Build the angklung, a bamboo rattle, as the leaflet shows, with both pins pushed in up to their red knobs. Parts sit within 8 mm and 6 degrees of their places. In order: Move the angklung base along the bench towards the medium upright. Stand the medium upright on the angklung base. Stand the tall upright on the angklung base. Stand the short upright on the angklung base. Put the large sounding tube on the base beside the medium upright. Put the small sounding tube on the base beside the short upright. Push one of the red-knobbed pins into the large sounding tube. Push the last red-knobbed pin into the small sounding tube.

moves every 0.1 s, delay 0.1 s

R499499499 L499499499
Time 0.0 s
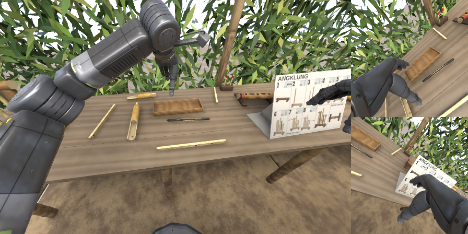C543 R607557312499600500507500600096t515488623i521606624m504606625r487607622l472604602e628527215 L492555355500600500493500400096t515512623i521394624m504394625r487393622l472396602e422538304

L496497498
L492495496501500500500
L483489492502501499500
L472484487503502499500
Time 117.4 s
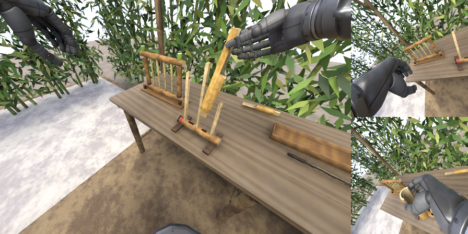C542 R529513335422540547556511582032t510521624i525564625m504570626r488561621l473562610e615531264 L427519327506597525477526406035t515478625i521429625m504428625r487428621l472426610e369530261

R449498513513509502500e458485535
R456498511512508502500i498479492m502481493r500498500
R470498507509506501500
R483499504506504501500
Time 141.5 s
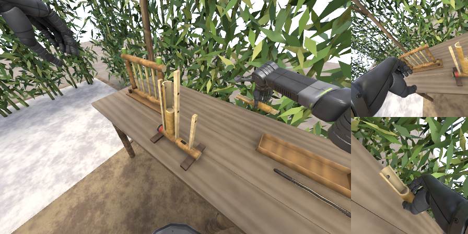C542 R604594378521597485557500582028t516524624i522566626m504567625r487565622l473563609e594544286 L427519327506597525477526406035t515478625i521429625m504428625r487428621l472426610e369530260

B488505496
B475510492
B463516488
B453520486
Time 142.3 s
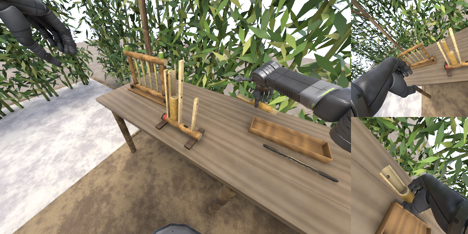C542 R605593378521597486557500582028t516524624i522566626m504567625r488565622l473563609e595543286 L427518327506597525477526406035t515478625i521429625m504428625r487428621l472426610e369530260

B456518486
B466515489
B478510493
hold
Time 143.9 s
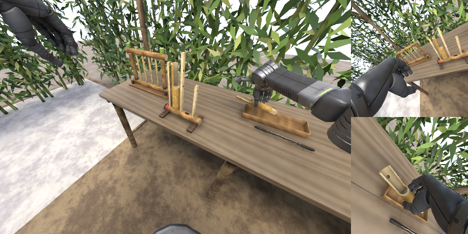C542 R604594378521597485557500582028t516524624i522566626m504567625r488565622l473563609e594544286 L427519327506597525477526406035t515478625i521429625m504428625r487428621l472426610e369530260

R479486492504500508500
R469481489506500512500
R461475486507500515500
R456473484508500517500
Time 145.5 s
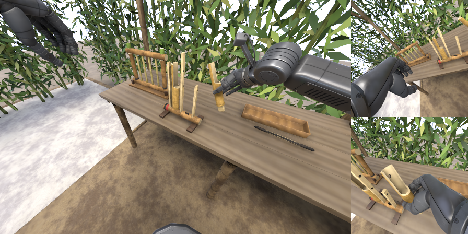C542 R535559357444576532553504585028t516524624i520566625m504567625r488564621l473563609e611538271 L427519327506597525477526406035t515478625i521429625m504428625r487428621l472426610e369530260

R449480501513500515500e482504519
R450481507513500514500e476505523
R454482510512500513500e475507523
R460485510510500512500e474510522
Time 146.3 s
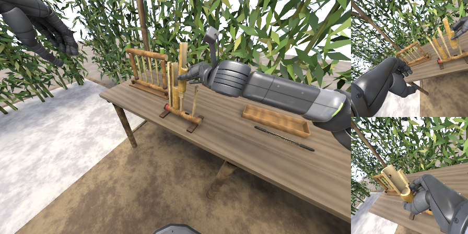C542 R501546361424542550553495585028t515524624i520566625m504567625r488564621l473563609e596543285 L427519327506597525477526406035t515478625i521429625m504428625r487428621l472426610e369530260

hold
hold
R503500501
R505500504
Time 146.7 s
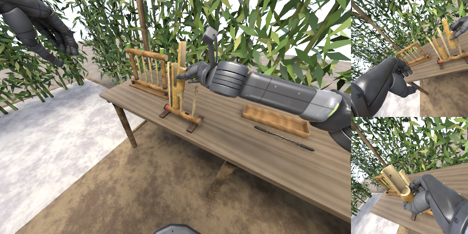C542 R500545361423541550553495585028t515524624i520566625m504567625r488564621l473563609e595544286 L427519327506597525477526406035t515478625i521429625m504428625r487428621l472426610e369530260

R510501508
R514502513501500499500
R517502518
R519503521
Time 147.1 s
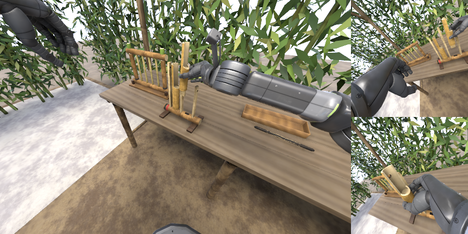C542 R504546366424541550552494585028t515524624i520566625m504567625r488564621l473563609e597545285 L427519327506597525477526406035t515478625i521429625m504428625r487428621l472426610e369530260

R517505520500501499500e503501498
R515509517
R510514511
R507521506
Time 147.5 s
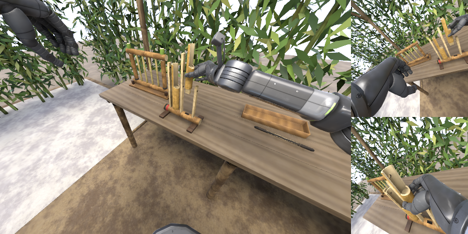C542 R510549374425542550553494585028t515524624i520566625m504567625r488564621l473563609e598546284 L427519327506597525477526406035t515478625i521429625m504428625r487428621l472426610e369530260

R503525502
R502529500e503517499
R501533499e502518499
R501536499e501521499
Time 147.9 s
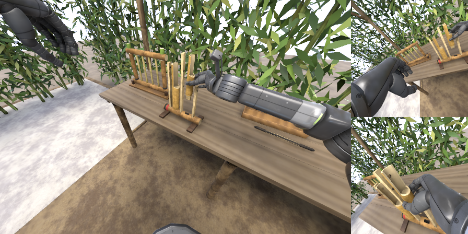C542 R511561375425542550553494585028t515524624i520566625m504567625r488564621l473563609e598552284 L427519327506597525477526406035t515478625i521429625m504428625r487428621l472426610e369530260

R500535498e500522499
R500534498e499522499
R500530499e499519499
R500524499
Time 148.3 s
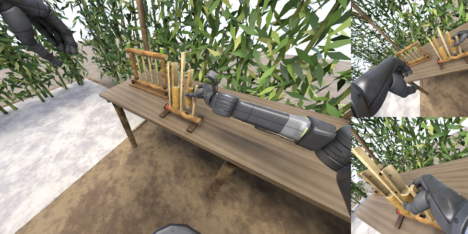C542 R511575375425542551553494584028t515524624i520566625m504567625r488564621l473563609e599560284 L427519327506597525477526406035t515478625i521429625m504428625r487428621l472426610e369530260

R501515499
R501507499
R501502499
hold
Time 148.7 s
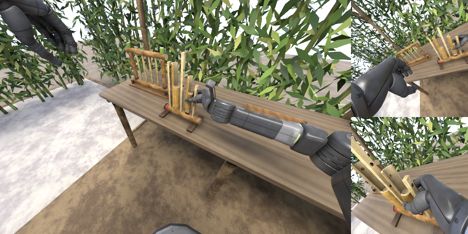C542 R511581375425542550553494585028t515524624i520566625m504567625r488564621l473563609e598565283 L427518327506597525477526406035t515478625i521429625m504428625r487428621l472426610e369530260

Rt499521494m500494498r501498500
hold
hold
R501499499
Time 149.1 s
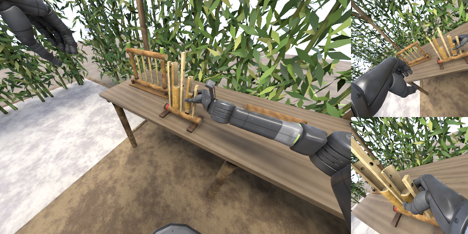C542 R511581375425542551553494584028t515524624i520566625m504567625r488564622l473563609e598565283 L427518327506597525477526406035t515478625i521429625m504428625r487428621l472426610e369530260

R501501499
R501503499
R500505499
R500506499
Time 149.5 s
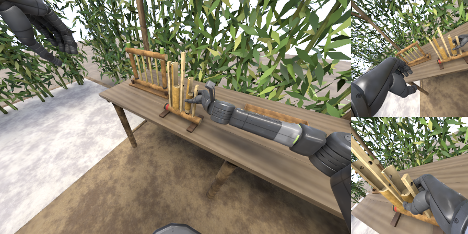C542 R511582375425542551553494584028t515524624i520566625m504567625r489564622l473563609e598566283 L427519327506597525477526406035t515478625i521429625m504428625r487428621l472426610e369530260

R501506499
R501507499
hold
R500506499
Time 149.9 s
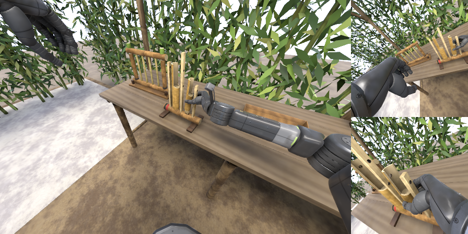C542 R511583375425541551553493584028t516524624i520566625m504567625r489564621l473563609e598567283 L427519327506597525477526406035t515478625i521429625m504428625r487428621l472426610e369530261

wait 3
R500503499
R500501500
R499499500
R499496499
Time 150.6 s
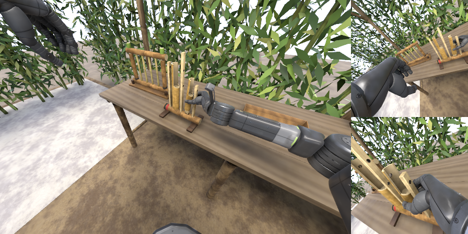C542 R511583375425542551553493584028t516524624i520566625m504567625r489564621l473563609e598567283 L427519327506597525477526406035t515478625i521429625m504428625r487428621l472426610e369530261

R500494499
R501494499i500489497r500497499
R501495499
R501497498
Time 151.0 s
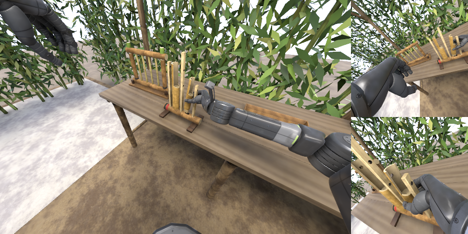C542 R511582375425542550553494585028t515524624i520566625m504568625r489564622l473563609e598566283 L427518327506597525477526406035t515478625i521429625m504428625r487428621l472426610e369530260

hold
hold
hold
R501499499500499500500
R501499499499499499500
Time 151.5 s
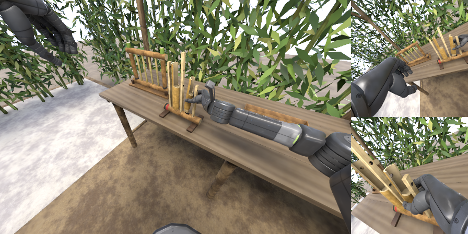C542 R511582375425542551553494584028t515524624i520566625m504568625r488564621l473563609e598566283 L427518327506597525477526406035t515478625i521429625m504428625r487428621l472426610e369530260

R502499498498499498500e501490501
R502499497498499497500
R502499498498499497500
R501499498
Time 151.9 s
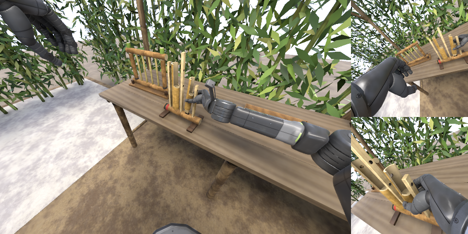C542 R511582374425545549552494585028t515524624i520566625m504568625r488564621l473563609e599563283 L427518327506597525477526406035t515478625i521429625m504428625r487428621l472426610e369530260

hold
L501499499
hold
Rt500520494m501493497r500497499
hold
R501499499
R501500499
R501501499
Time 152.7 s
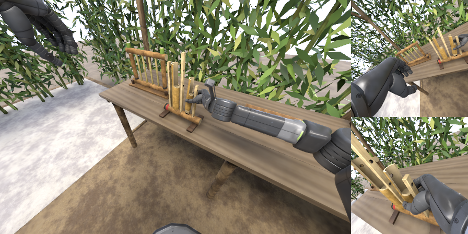C542 R512582374425547548551494586028t515524624i520566625m504567625r488564621l473563609e599562283 L427519327506597525477526406035t515478625i521429625m504428625r487428621l472426610e369530260

R501503499
R501504499
R501504499
R501503499
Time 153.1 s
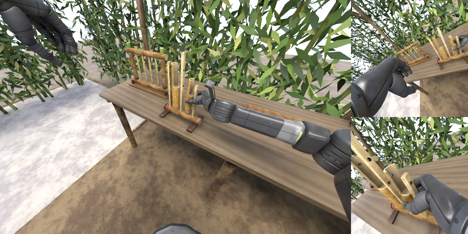C542 R512583374425547548551495586028t515524624i520566625m504568625r488564621l473563609e599564283 L427519327506597525477526406035t515478625i521429625m504428625r487428621l472426610e369530260

hold
R501500499
hold
hold
R500500499
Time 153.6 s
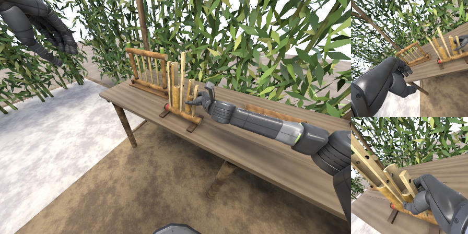C542 R512585374425547548551494586028t515524624i520566625m504567625r488564621l473563609e599564283 L427519327506597525477526406035t515478625i521429625m504428625r487428621l472426610e369530260

R500502499
R500505499499500499500
R500507499
R500507499
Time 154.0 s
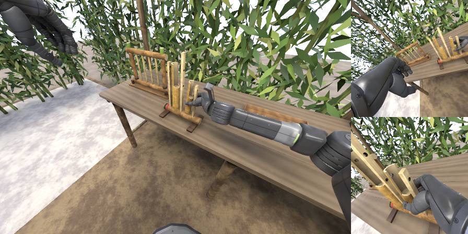C542 R511586374426548547551495586028t515524624i520566625m504568625r488564621l473563609e598565283 L427519327506597525477526406035t515478625i521429625m504428625r487428621l472426610e369530260

R500508499
R500505500500500499500
R500503500t500515496i500492498m500494498r500498499
R501501499t500505499i500497499m500498499r500499500
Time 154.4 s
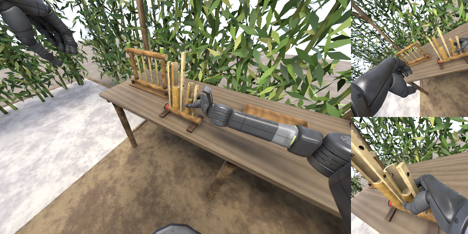C542 R511589375426548547551494586028t515524624i520566625m504568625r488564621l473563609e598567283 L427519327506597525477526406035t515478625i521429625m504428625r487428621l472426610e369530260

Rt499500500i500501500m500501500r500501500l500501500
Rt499499500i500501500m500502500r500502500l500502500
R501501499t499499500i500502500m500502500r500503500l500503500
Rt500498500i500502500m500502500r500503500l500503500
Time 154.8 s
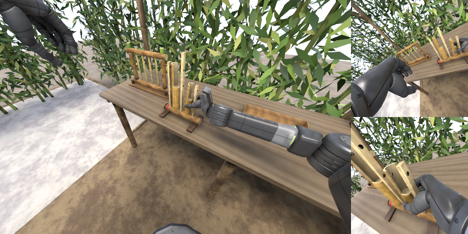C542 R511590374426549547551494586032t515522624i521567625m504569625r488565621l473564609e597567283 L427519327506597525477526406035t515478625i521429625m504428625r487428621l472426610e369530260

Rt500495500i500507500m500505500r500507500l500507500
Rt500490500i500512500m500510500r500513500l500515500
Rt500490500i500513500m500512500r500513500l500517500
Rr500510500
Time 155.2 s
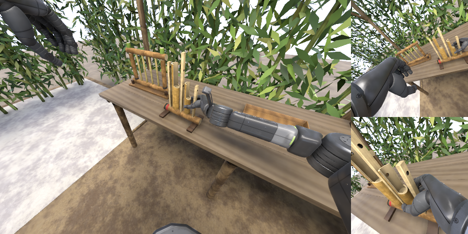C542 R511590374426549547551494586048t515515624i521577626m504577625r488576621l473577609e597567283 L427519327506597525477526406035t515478625i521429625m504428625r487428621l472426610e369530260

Rl500506500
hold
hold
hold
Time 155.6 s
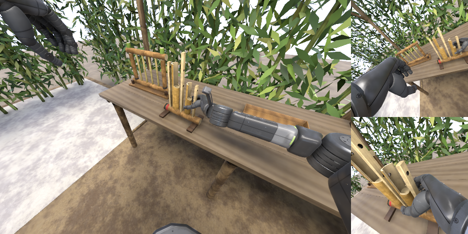C542 R511590374426549547551494586058t515510624i521583625m504583625r488583621l472586609e597567283 L427519327506597525477526406035t515478625i521429625m504428625r487428621l472426610e369530260

hold
hold
hold
R503497497
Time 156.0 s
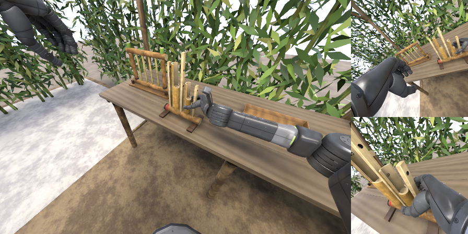C542 R511590374426549547551494586058t515510624i521583625m504583625r488583621l472586609e597567283 L427519327506597525477526406035t515478625i521429625m504428625r487428621l472426610e369530260

R506494495
R513489492e511491493
R519486488e517488489
R523482484e521486485
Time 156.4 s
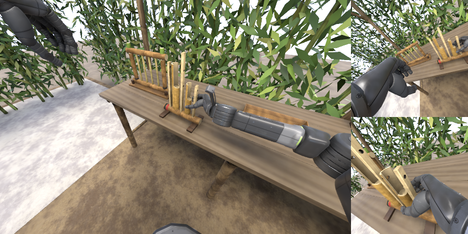C542 R515587372426549547551494586058t515510624i521583625m504583625r488583621l472586609e600566282 L427519327506597525477526406035t515478625i521429625m504428625r487428621l472426610e369530260

R526480482
R527475481500499497500
R528472479500497494500
R528468476499496490500
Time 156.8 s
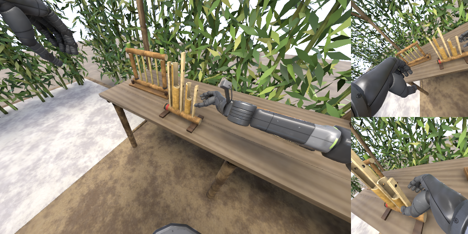C542 R525579365427551547550493586058t515510624i521583625m504583625r488583621l472586609e609560275 L427519327506597525477526406035t515478625i521429625m504428625r487428621l472426610e369530260

R529465474499494486500e522465473
R528463472499493483500e519464472
R528462472500493482500e516466471
R528461472499493482500e514474472
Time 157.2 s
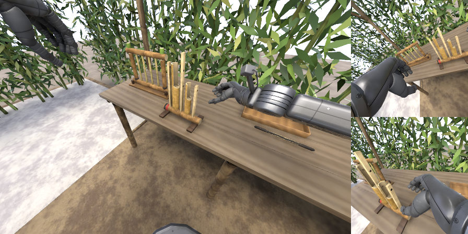C542 R537566355436565541541485590058t515510624i521583625m504583625r488583621l472586609e618547264 L427519327506597525477526406035t515478625i521429625m504428625r487428621l472426610e369530260

R528461472499492482500e513478472
R527462471499492482500
R527461471499492482500
R528463471499492481500
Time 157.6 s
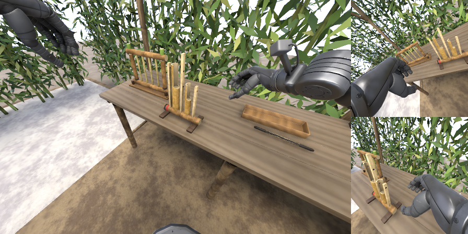C542 R548552344450580534527477593058t515510624i521583625m504583625r488583621l472586609e623538253 L427519328506597525477526406035t515478625i521429625m504428625r487428621l472426610e369531261

R527462472499492481500
R527462471499493481500
R527462471499493482500
R527462471500493482500
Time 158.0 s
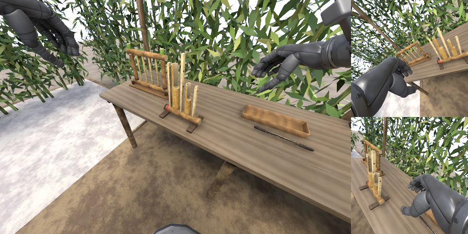C542 R560537332470591529511473596058t515510624i521583625m504583625r488583621l472586609e625533245 L427519328506597525477526406035t515478625i521429625m504428625r487428621l472426610e369531261

R527463471500492482500e499487489
R525467474499493483500e499487489
R521471477499494485500
R514479484499496489500
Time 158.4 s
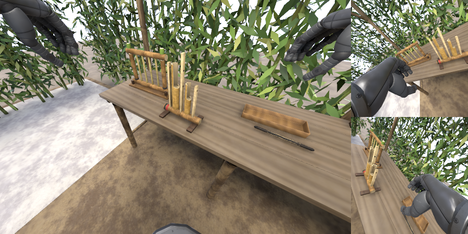C542 R572523321489596526495473596058t515510624i521583625m504583625r488583621l472586609e626529239 L427519328506597525477526406035t515478625i521429625m504428625r487428621l472426610e369530261

R509486490500498493500
R504494495500499497500
hold
hold
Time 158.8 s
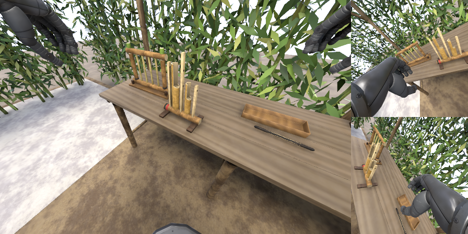C542 R575518317497597526489474596058t515510624i521583625m504583625r488583621l472586609e625526238 L427519327506597525477526406035t515478625i521429625m504428625r487428621l472426610e369530261

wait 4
R500499500
hold
hold
hold
B501498499
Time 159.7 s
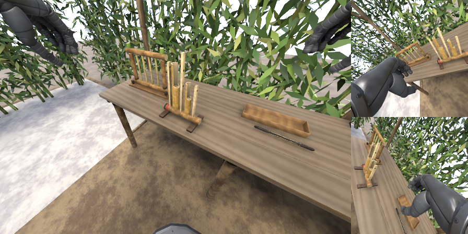C542 R575518317497597526489474596058t515510624i521583625m504583625r488583621l472586609e625526238 L427519327506597525477526406035t515478625i521429625m504428625r487428621l472426610e369530261

B502494494
B504487487
B507480480
B510472474
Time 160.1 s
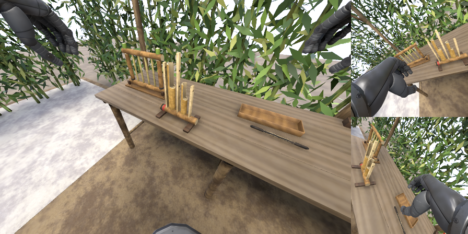C542 R575518317497597526489474596058t515510624i521583625m504583625r488583621l472586609e625526239 L427519327506597525477526406035t515478625i521429625m504428625r487428621l472426610e369530260

B512466468
B513460463
B515454457
B516449452
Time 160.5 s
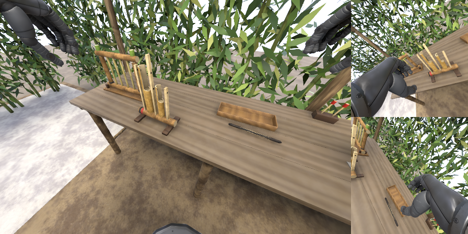C542 R576518317497597526489474596058t515510624i521583625m504583625r488583621l472586609e623526239 L427519327506597525477526406035t515478625i521429625m504428625r487428621l472426610e366530258

B517445448
B518441445
B520438442
R500499498 B520435438
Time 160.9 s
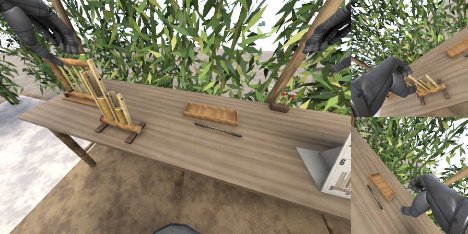C542 R575518317497597526489474596058t515510624i521583625m504583625r488583621l472586609e621526240 L427519327506597525477526406035t515478625i521429625m504428625r487428621l472426610e365530257

B520433436
B521431436
B521431436
B520433437
